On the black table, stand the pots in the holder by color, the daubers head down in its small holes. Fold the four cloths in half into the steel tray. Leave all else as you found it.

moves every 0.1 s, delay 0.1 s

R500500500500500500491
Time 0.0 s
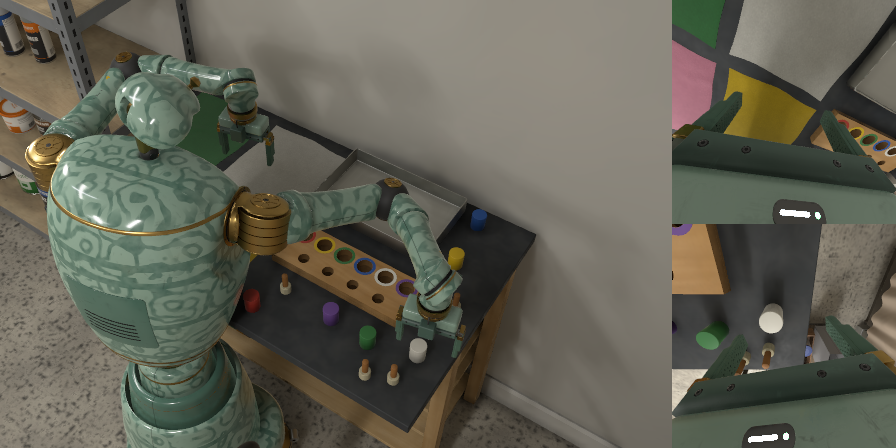C549 R551840462500600500593500464110e532800530 L449821586500600500594500466110e381773609

R499500500
R497500501500500500484
R495501503 L499499499
R493502504500500500487
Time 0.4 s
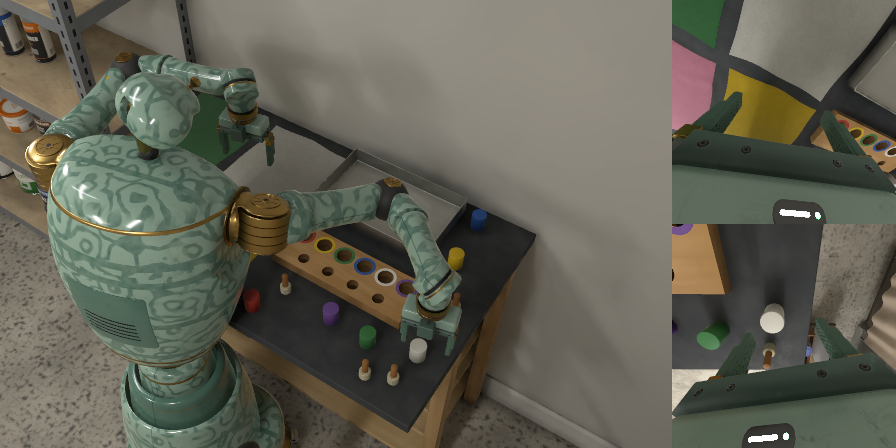C549 R550841462500600500593500464085e532800531 L449821586500600500594500466110e381773609

R493502505
R494502504500499500494
R495502503
R496502503
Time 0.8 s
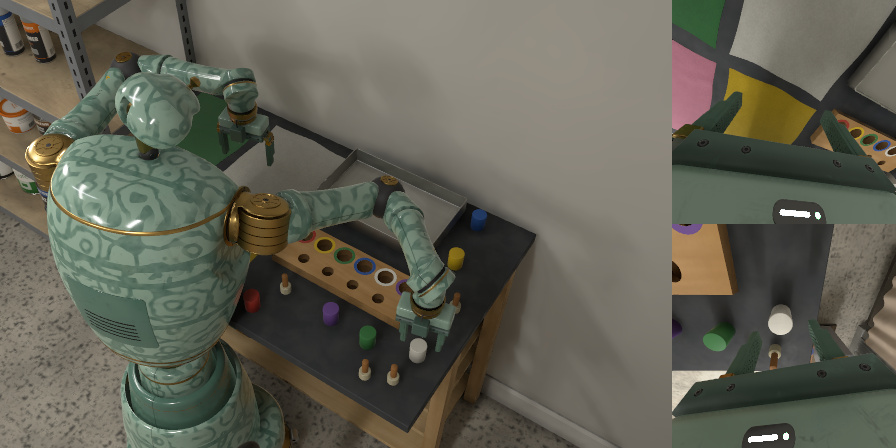C549 R548842464500600500594500465066e530801533 L449821586500600500594500466110e381773609

R497501502
hold
hold
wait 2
R500502499500500499497
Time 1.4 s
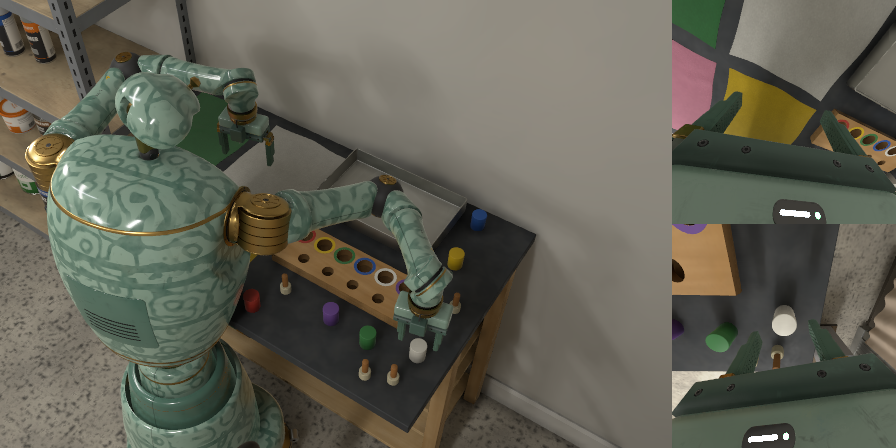C549 R547842465500600500594500465066e530801534 L449821586500600500594500466110e381773609

R499505499500500499494
R499508499
R499509499
R500509499
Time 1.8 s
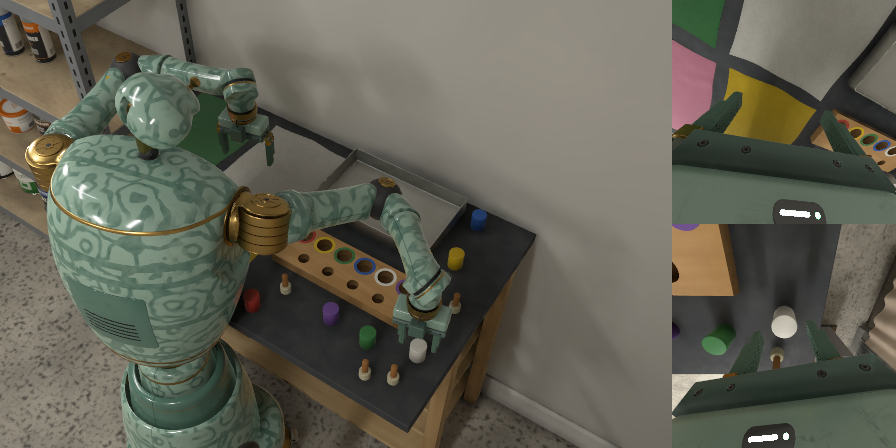C549 R547845465500600500594499465060e529803534 L449821586500600500594500466110e381773609

R500509499501500500496
R499507499
R499505500
hold
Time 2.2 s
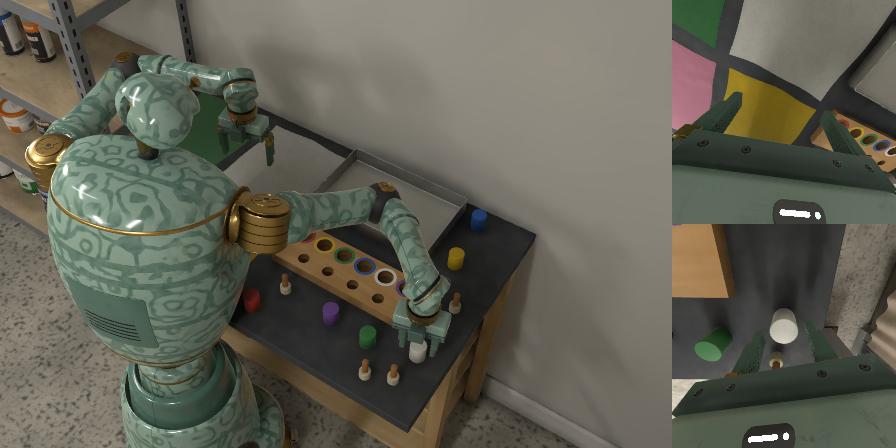C549 R547848464500600501594500465056e528806533 L449821586500600500594500466110e381773609

hold
hold
R500499499500500500471
hold
hold
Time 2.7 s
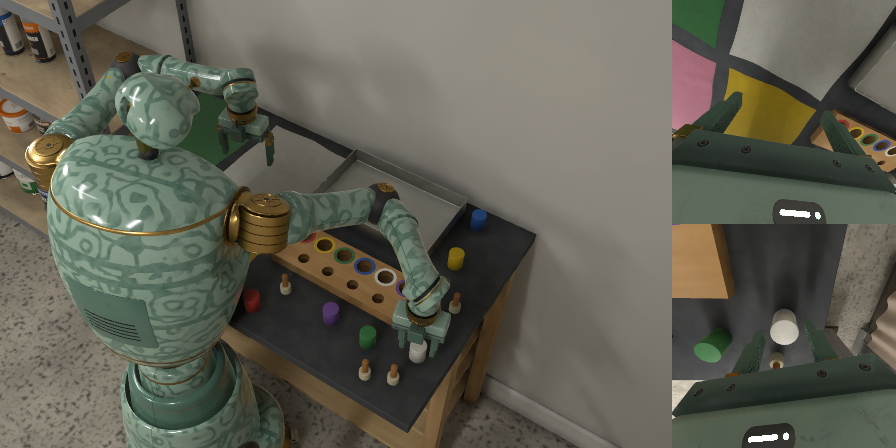C549 R547848465500600501594500465045e528806533 L449821586500600500594500466110e381773609

hold
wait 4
R499492500
R499483501
R499473502
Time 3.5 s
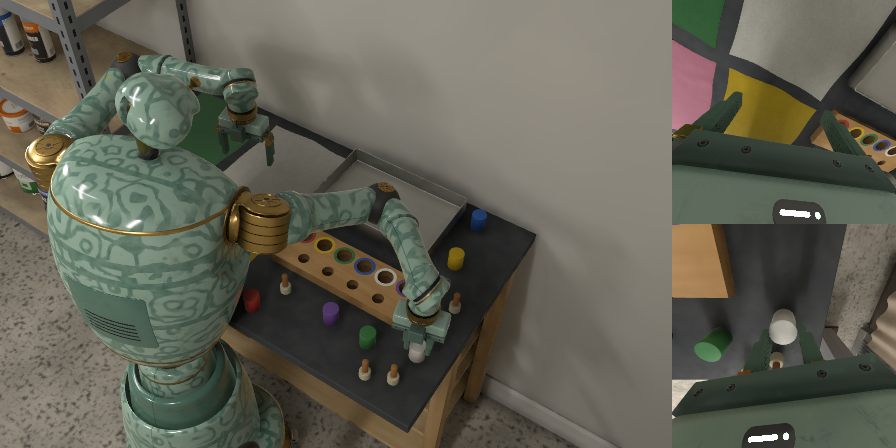C549 R547847465500600500594500465035e528805533 L449821586500600500594500466110e381773609

R498470505
R494473517
R490480530
R487489539
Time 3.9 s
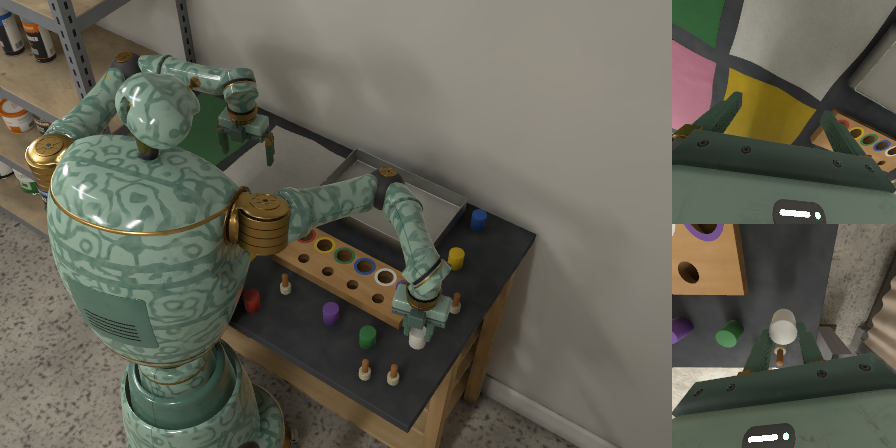C549 R546836468501600501594500465035e529796537 L449821586500600500594500466110e381773609

R486496542
R486500543
R486500543
R485500543
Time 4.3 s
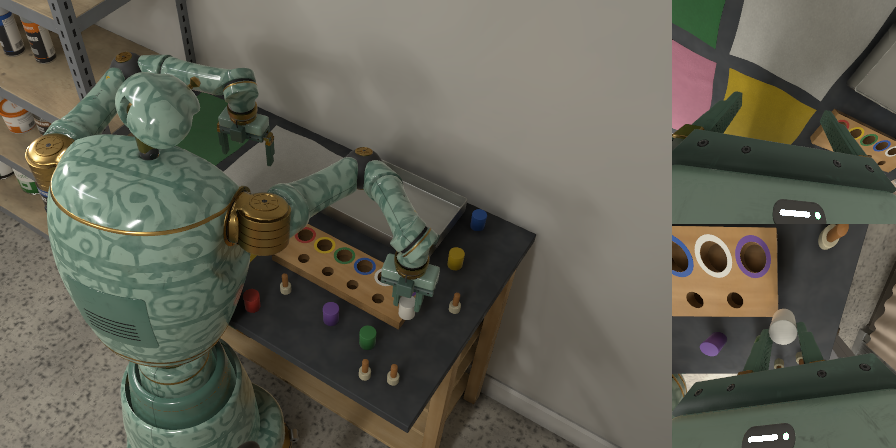C549 R541834485501600500594499465035e516795551 L449821586500600500594500466110e381773609

R485501543
R486501542
R487501539
R488503534
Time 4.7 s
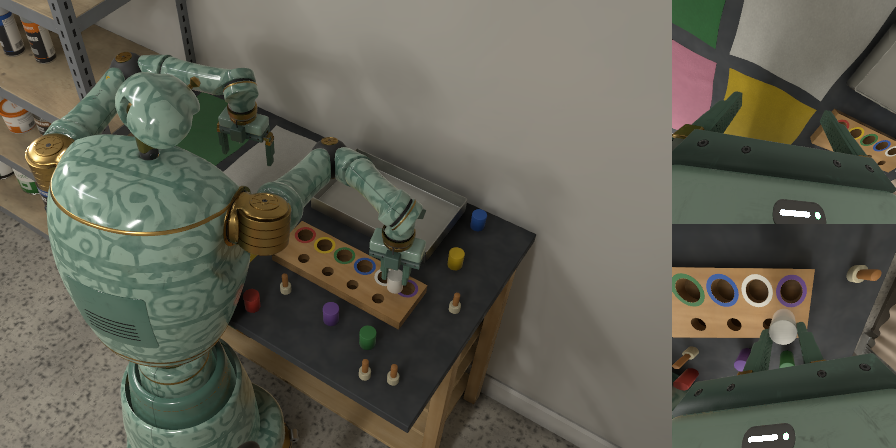C549 R535834502501600500594499465035e498798562 L449821586500600500594500466110e381773609

R490507526
R494510516
R497511507
R499508502
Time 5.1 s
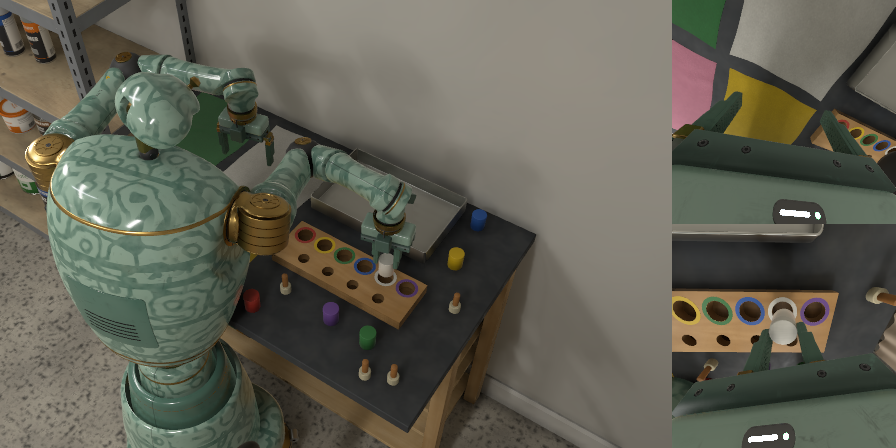C549 R532836513500600500594500465035e485802565 L449821586500600500594500466110e381773609

hold
hold
hold
R500500499
R500501499
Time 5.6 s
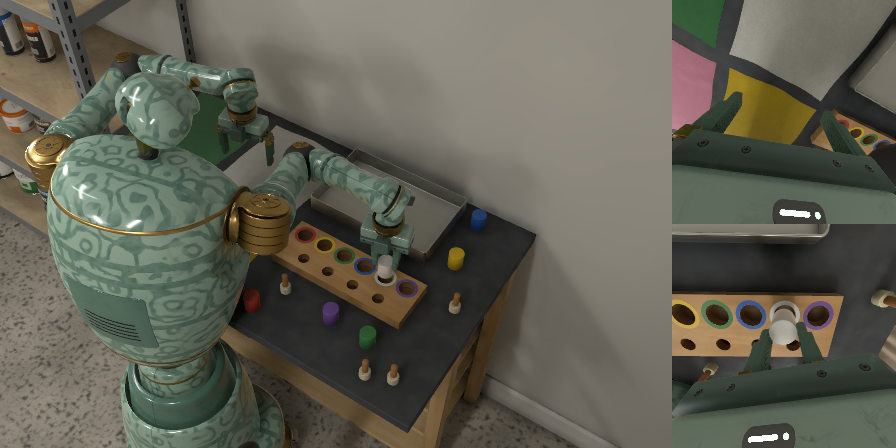C549 R531838514500600500594500465035e483804564 L449821586500600500594500466110e381773609

R500503499
R500503499
R500504499
R500504500
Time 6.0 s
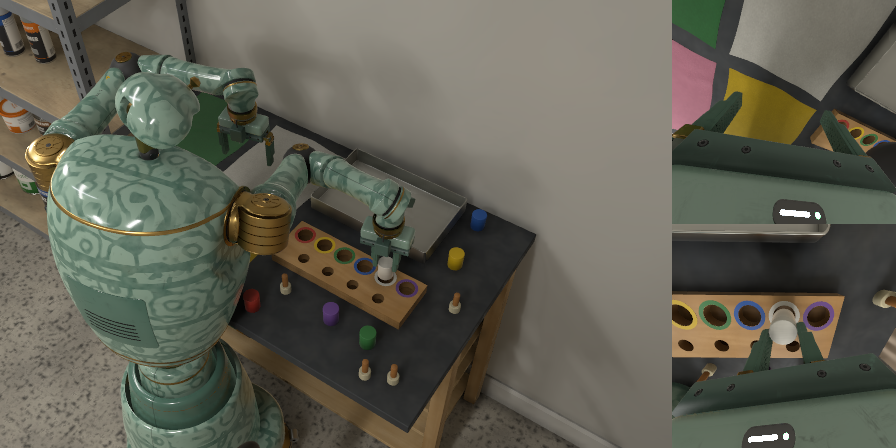C549 R532839514500600500594500465035e483805564 L449821586500600500594500466110e381773609

R500505500
R500505500
R500506499
R500505499
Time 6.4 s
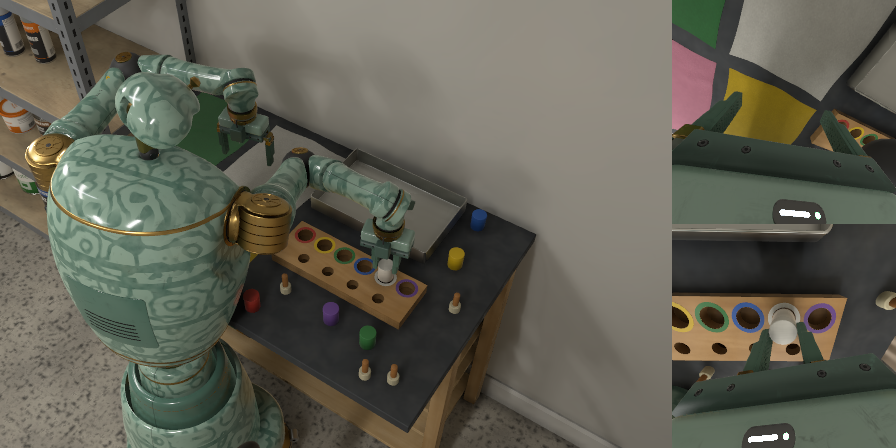C549 R532842514500600500594500465035e483807563 L449821586500600500594500466110e381773609

R499505500
R499505500
R500506500
R500506500
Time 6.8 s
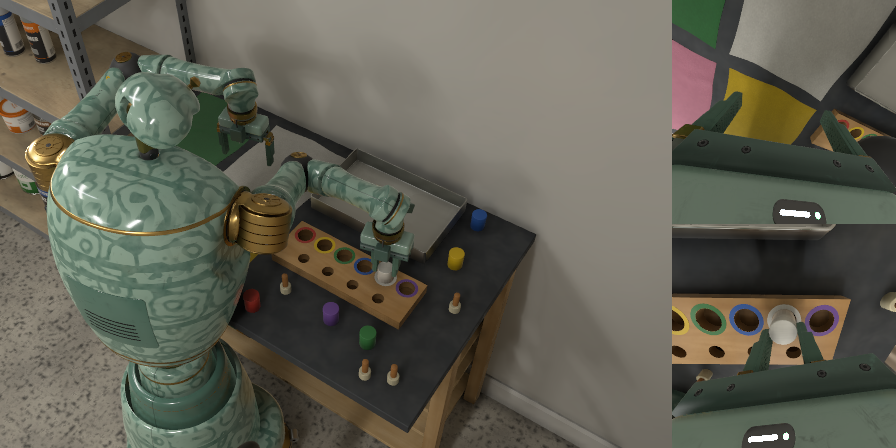C549 R532844514500600500594500465035e482810562 L449821586500600500594500466110e381773609

R499505499
R499505499
R500505500
R500506500
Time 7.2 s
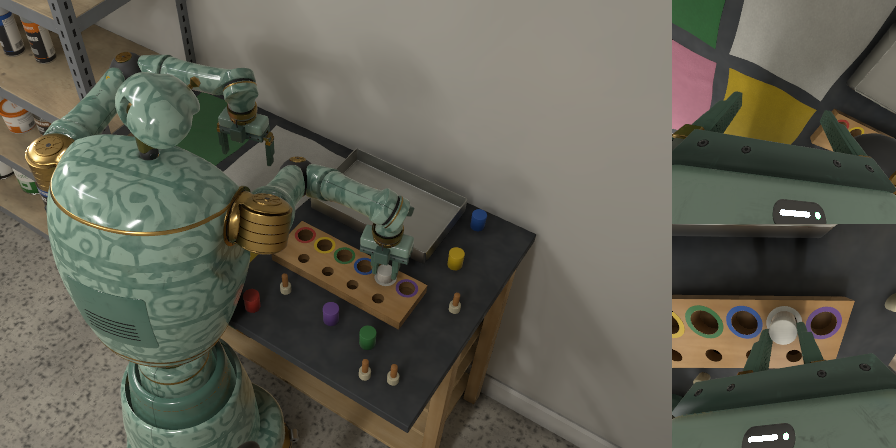C549 R532846514500600500594500465035e481813561 L449821586500600500594500466110e381773609

R500499500
hold
hold
hold
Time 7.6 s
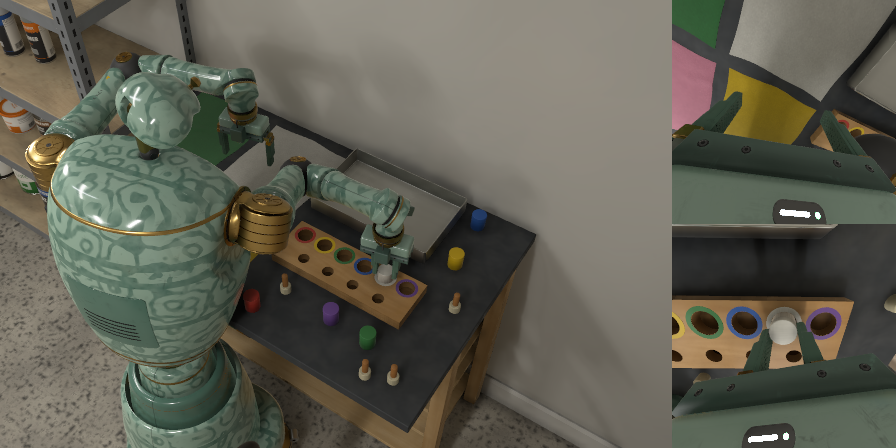C549 R532846514500600500594500465035e481813561 L449821586500600500594500466110e381773609

hold
hold
R500500500500500500513
hold
hold
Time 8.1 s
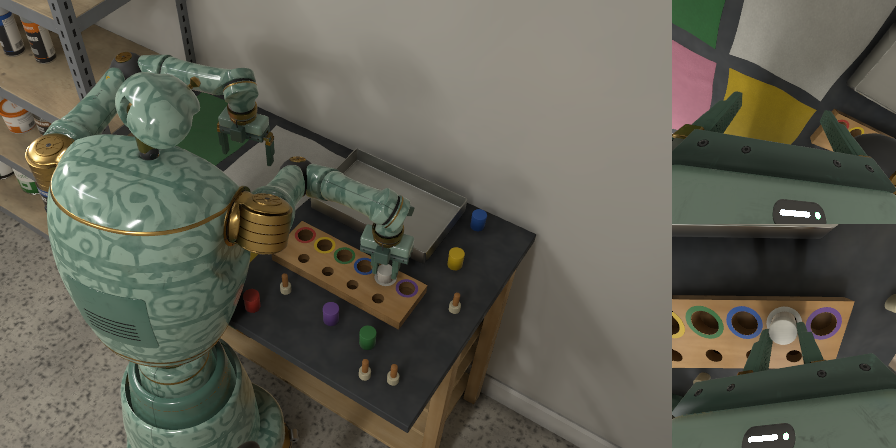C549 R532846514500600500594500465040e481813561 L449821586500600500594500466110e381773609

hold
R500495499
R500486499
R501477500
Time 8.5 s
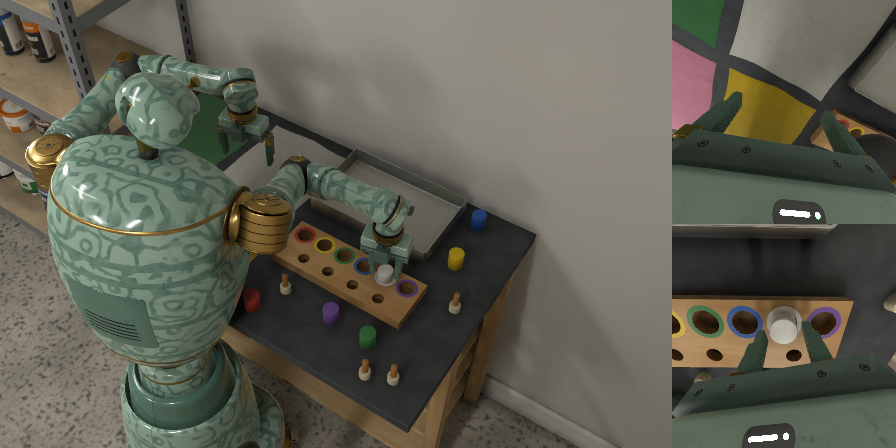C549 R532845514500600500594500465048e481812561 L449821586500600500594500466110e381773609

R504471503
R513474509500503500503
R525483518500506500500
R533492525500508500500
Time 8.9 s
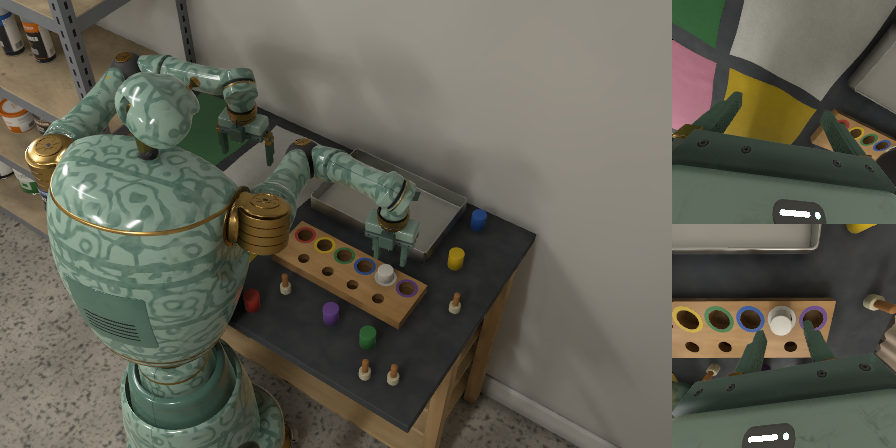C549 R535835517501600500593500462051e485802565 L449821586500600500594500466110e381773609

R536497528500509500500
R536499528500508500503e515500496
R537500528500508500500e516496496
R537500529501508500500e518495495
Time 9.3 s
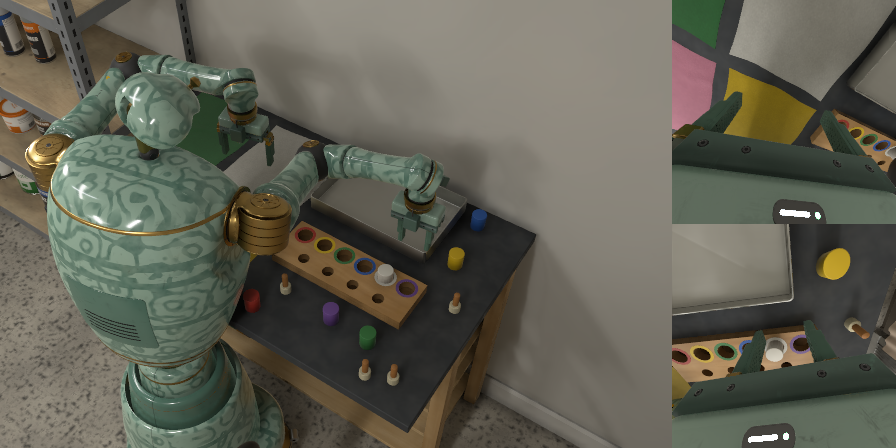C549 R551834528500600500588500452054e491802563 L449821586501600500594500466110e381773609

R537500529501508499500e520498493
R537500528500508499504e522500491
R537500528500509499500e523498491
R537500528501509499500e526498488
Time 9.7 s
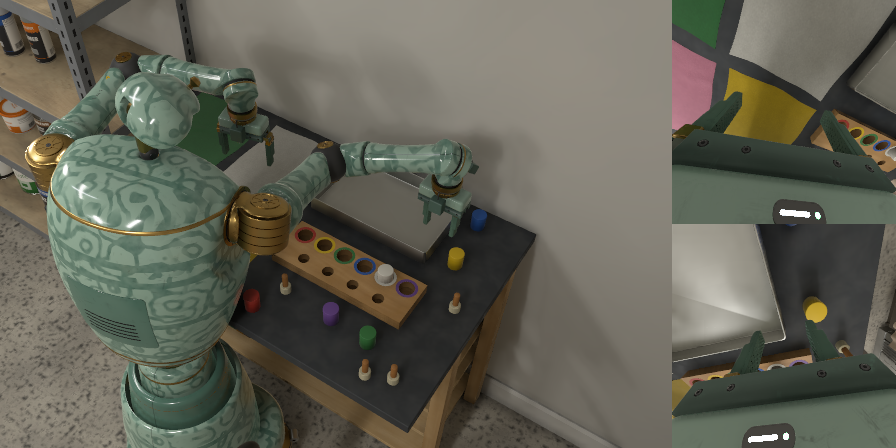C549 R566834539499600499581500442058e499800560 L449821586501600500594500466110e381773609

R537500529501508499500e528500484
R536501528501508499503e530500481
R534502527501508499500e531499479
R529506523501507499500
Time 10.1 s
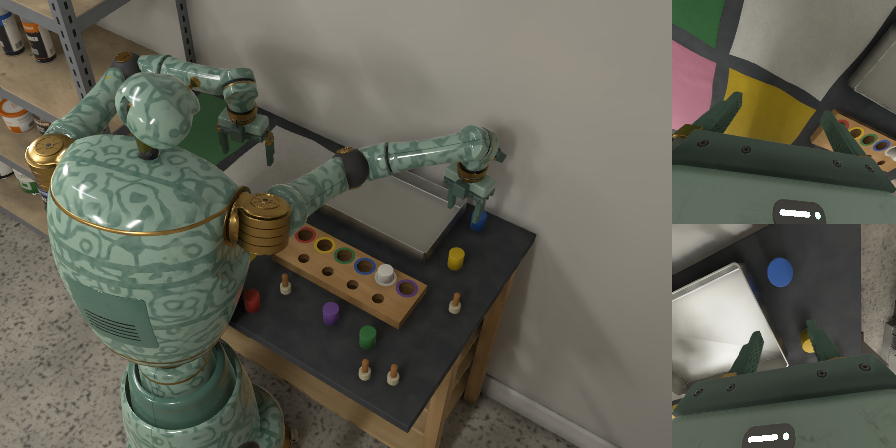C549 R582834551499600499573500432061e511799554 L449821586501600500594500466110e381773609

R522512517
R515516511502502499500
R509515506
R504511503
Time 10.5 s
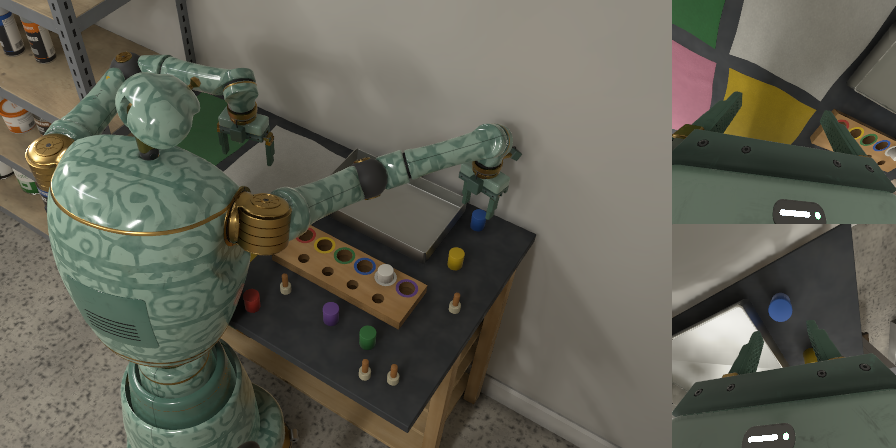C549 R591838557499600499570500428061e521799546 L449821586501600500594500466110e381773609

hold
hold
hold
R500500500
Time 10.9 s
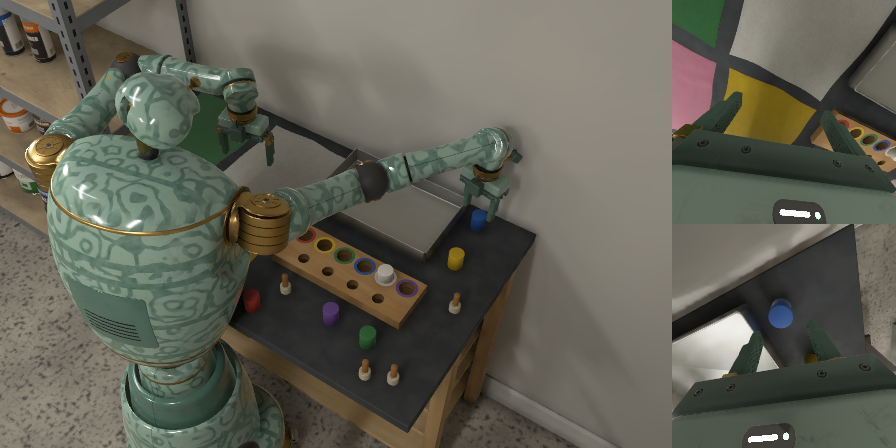C549 R591840558500600500570500428061e522800545 L449821586500600500594500466110e381773609

hold
R500502501501500499500
R501504502502500498495
R502506504504500496500
R502507504505500495492
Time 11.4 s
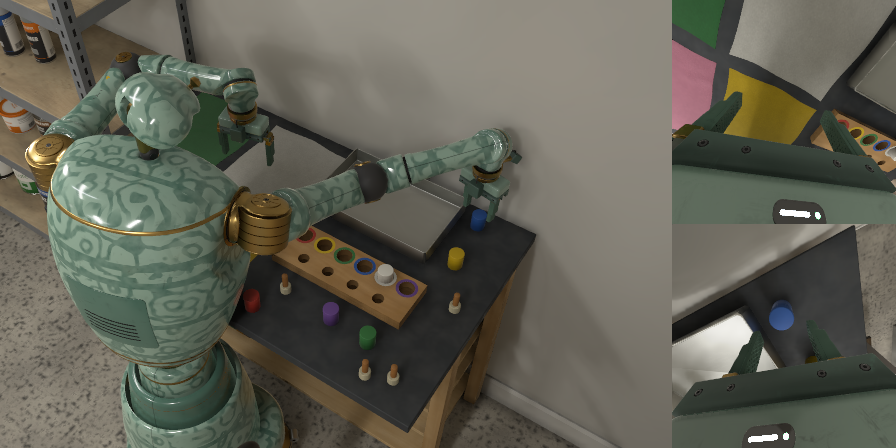C549 R592841559502600501570500428061e521801545 L449821586500600500594500466110e381773609

R502509504505500496500
R502511504504499497500
R501510502
R500508500501500499500
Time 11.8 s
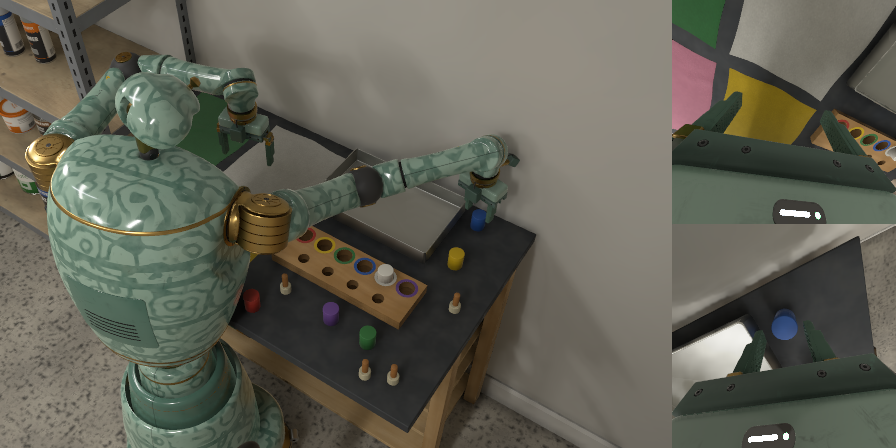C549 R593845560507599508570500428053e519805545 L449821586500600500594500466110e381773609

R500505500
R499504500
hold
hold
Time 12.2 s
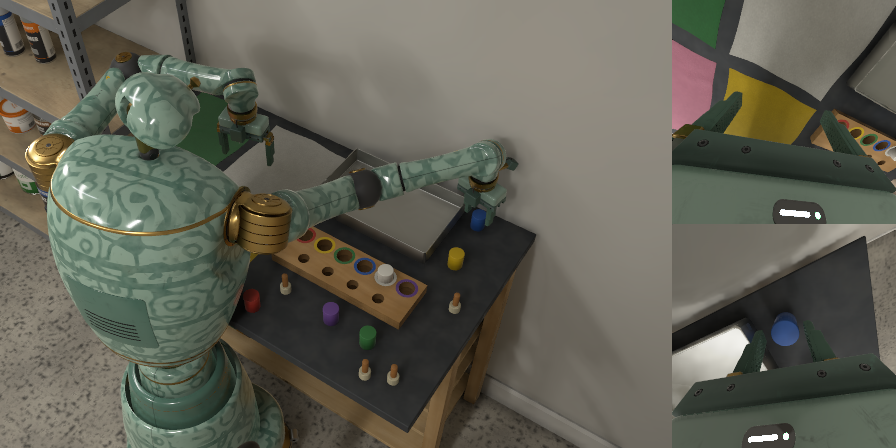C549 R593848561508599509570500429053e518807545 L449821586500600500594500466110e381773609

hold
R500499500500500500474
hold
hold
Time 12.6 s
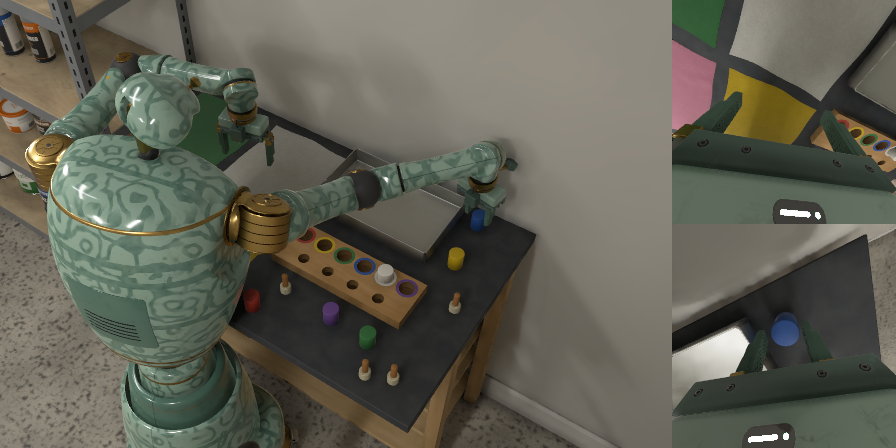C549 R593848561508599509570500428036e518807545 L449821586500600500594500466110e381773609

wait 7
R499499499
hold
hold
hold
R499491499
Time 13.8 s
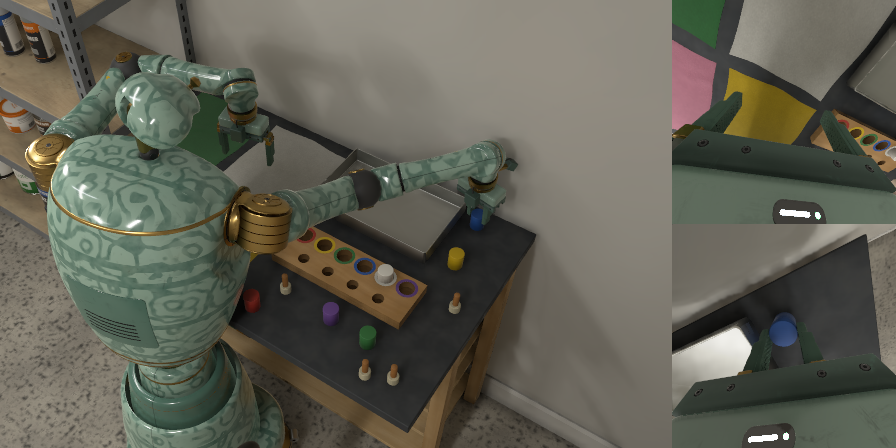C549 R593848560508599509570500428036e518807545 L449821586500600500594500466110e381773609

R499481498
R498472497500500499500
R495468496
R485469491500498500500
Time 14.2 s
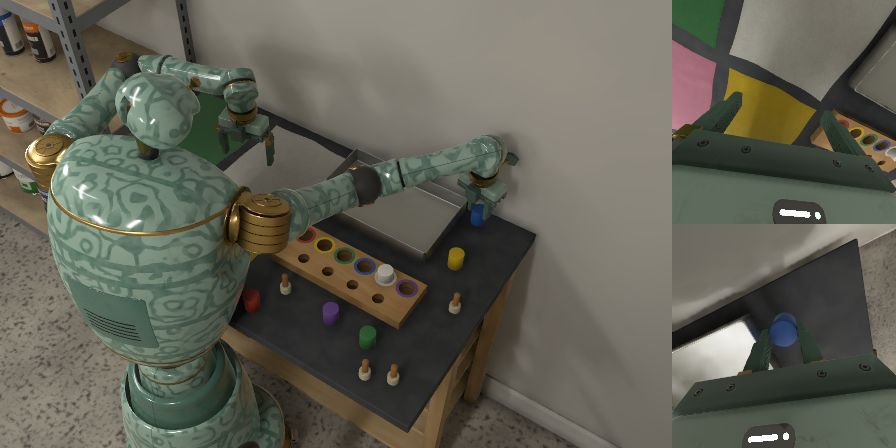C549 R592842560509599509570500428036e518804546 L449821586500600500594500466110e381773609

R475473486500496500500
R466484482500495500500
R461494479499494501500
R459499478499493501500
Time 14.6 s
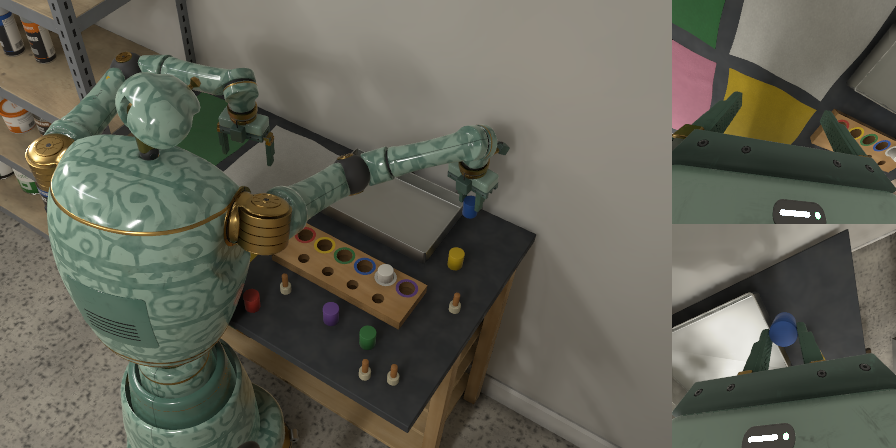C549 R583832555510599510573500432036e510802553 L449821586500600500594500466110e381773609

R459500478499493501500
R458500478499494501500
R458500478499494501500
R459499478499494501500
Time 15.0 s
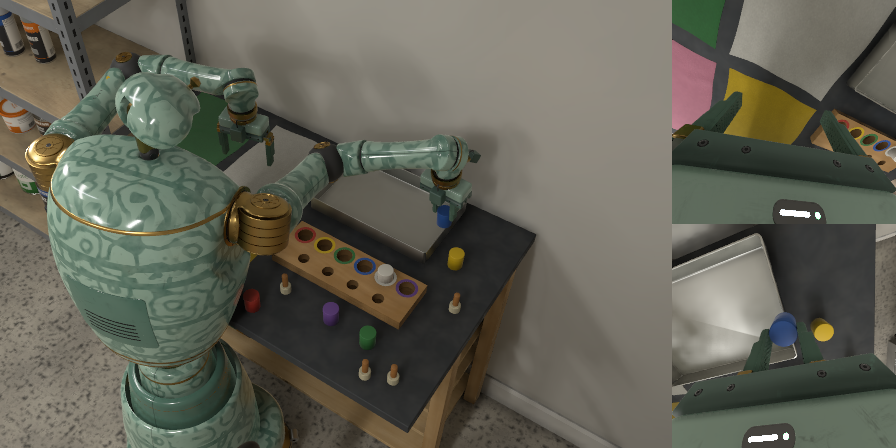C549 R566832546509599510579499439036e496801562 L449821586500600500594500466110e381773609

R459499478499494501500
R460500478499494501500
R463500479499494501500
R468500482499495501500
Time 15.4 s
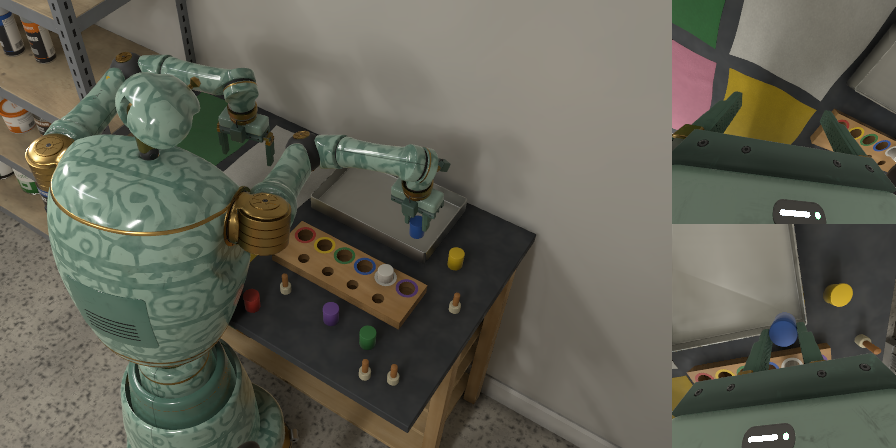C549 R549832538508599511584499446036e484797566 L449821586500600500594500466110e381773609

R473500486500495501500
R479500489
R485500491499498501500
R492500495
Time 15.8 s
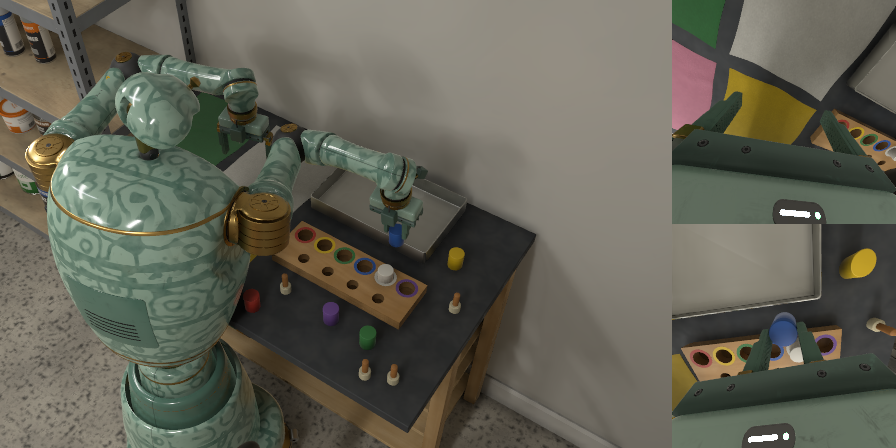C549 R538832532507599511587500451036e477794568 L449821586500600500594500466110e381773609

R498500498500499500500
hold
R500499500
hold
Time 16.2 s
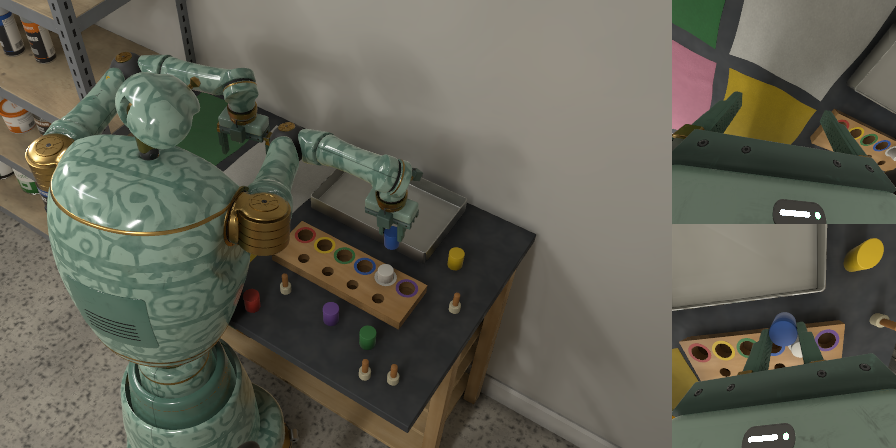C549 R536832531506599511588500452036e477793568 L449821586500600500594500466110e381773609

R500500500 L500498499
Re498500498 L500495499e499495499
Re497500496 L500492499e499492497
Re495500494 L499490499e498489497
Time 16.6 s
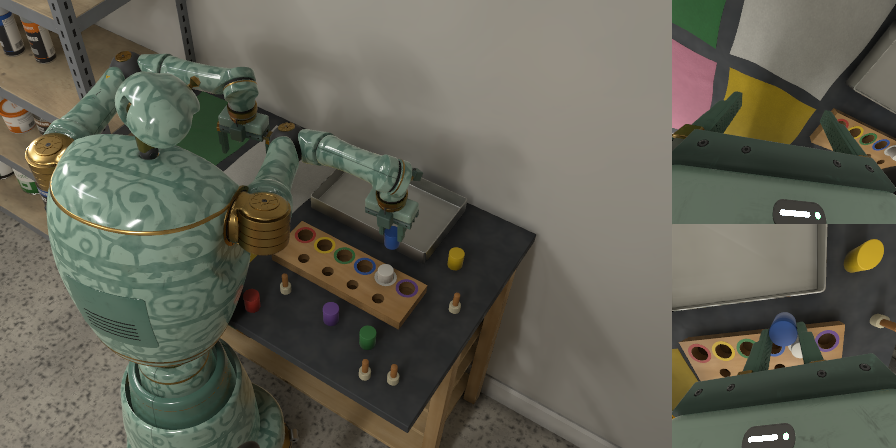C549 R536832531506599511588500452036e476793568 L449819586500600500594500466110e381772609

Re494502493 L499488499e498488496
R499501500e494501492 L500486500e498485496
Re493501491 L500484500e498483495
Re492501489 L500482499e498481494
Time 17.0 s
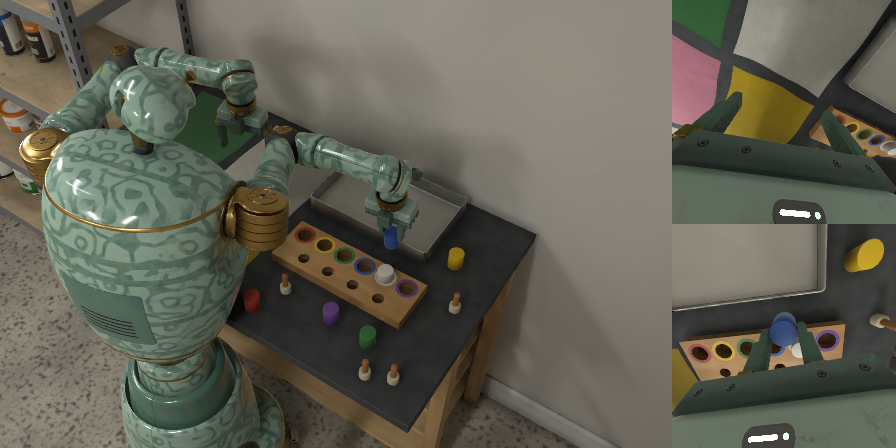C549 R536832531506599511588500452036e474793565 L449814586500600500594500465110e380767607

Re492501487 L499480499e498479494
Re492501486 L499479499e498478494
R499500500e492500485 L500478500e498477494
Re492500485 L500477500e498477494
